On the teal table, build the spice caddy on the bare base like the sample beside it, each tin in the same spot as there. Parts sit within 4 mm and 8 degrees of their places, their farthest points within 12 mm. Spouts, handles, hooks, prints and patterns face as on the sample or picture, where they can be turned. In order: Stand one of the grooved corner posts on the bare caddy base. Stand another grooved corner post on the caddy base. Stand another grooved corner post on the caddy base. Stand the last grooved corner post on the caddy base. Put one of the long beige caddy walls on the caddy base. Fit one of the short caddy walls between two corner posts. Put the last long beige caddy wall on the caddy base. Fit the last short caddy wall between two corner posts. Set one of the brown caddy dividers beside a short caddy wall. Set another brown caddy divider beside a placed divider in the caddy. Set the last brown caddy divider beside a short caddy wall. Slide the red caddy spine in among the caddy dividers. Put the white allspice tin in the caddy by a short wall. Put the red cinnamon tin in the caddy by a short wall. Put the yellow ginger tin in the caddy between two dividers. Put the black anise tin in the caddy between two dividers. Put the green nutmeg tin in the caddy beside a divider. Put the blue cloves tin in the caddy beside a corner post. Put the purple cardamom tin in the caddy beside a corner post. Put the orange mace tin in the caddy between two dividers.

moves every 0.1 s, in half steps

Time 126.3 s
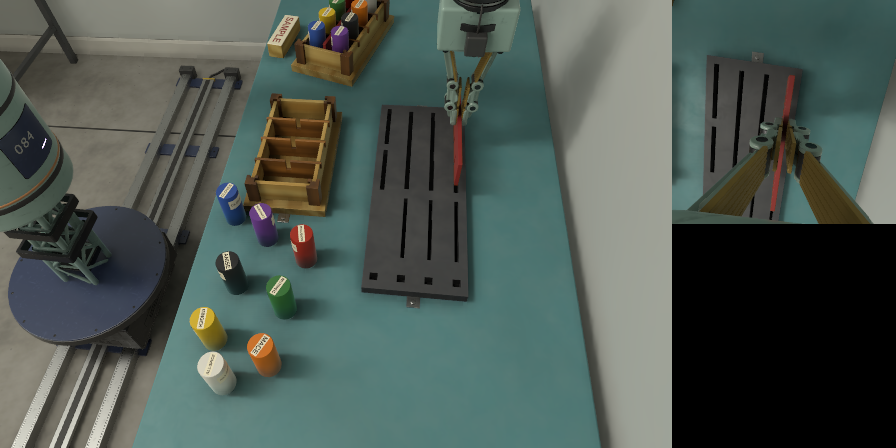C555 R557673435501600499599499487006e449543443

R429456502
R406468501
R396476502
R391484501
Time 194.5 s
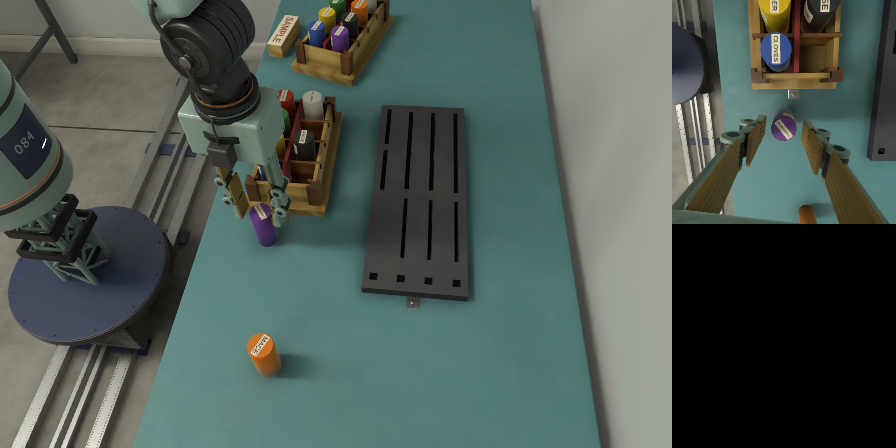C555 R465676381500600500596500472059e405492407

R500522500
R500510500
hold
hold
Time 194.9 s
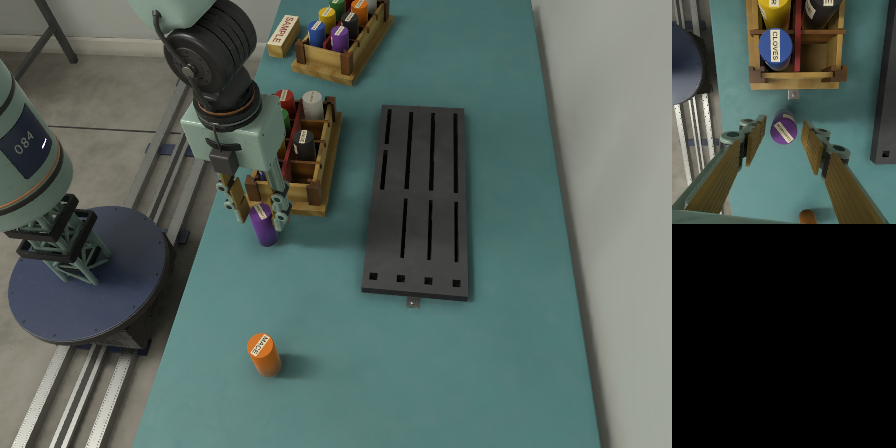C555 R465678381500600500596500472059e407494406

R500498500500500500475
hold
hold
hold
hold
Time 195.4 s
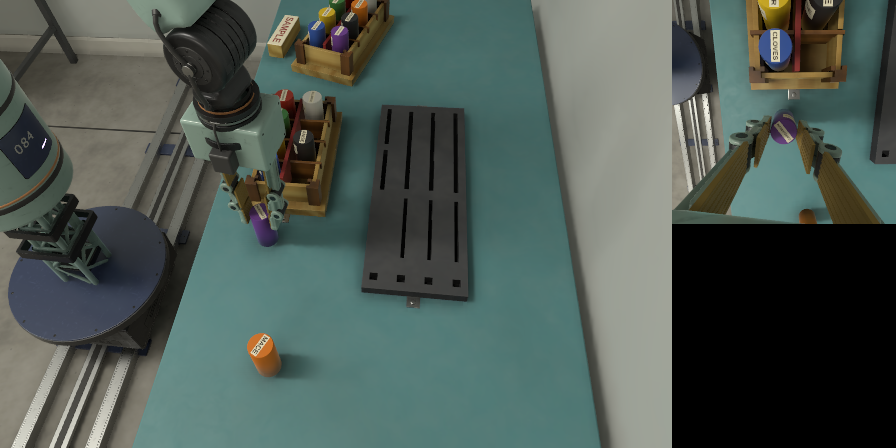C555 R465678381500600500596500472039e407494406

hold
hold
R500500500500500500494
hold
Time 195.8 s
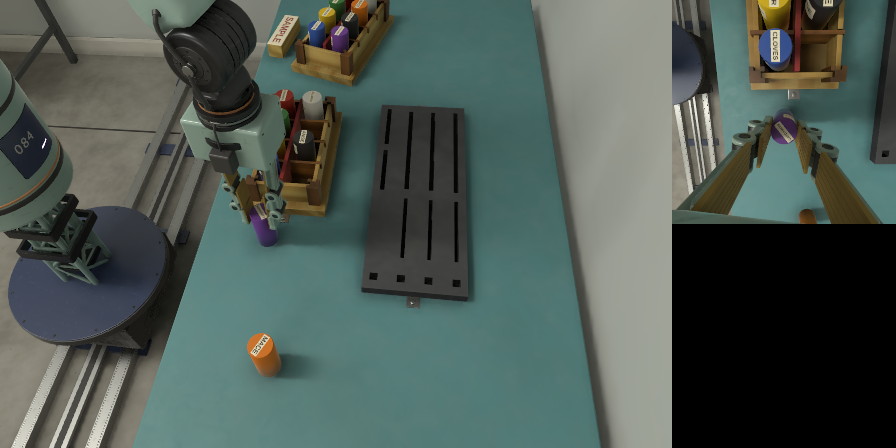C555 R465678381500600500596500472038e407494406

hold
R500484500
R500466500
R500440502500496500500
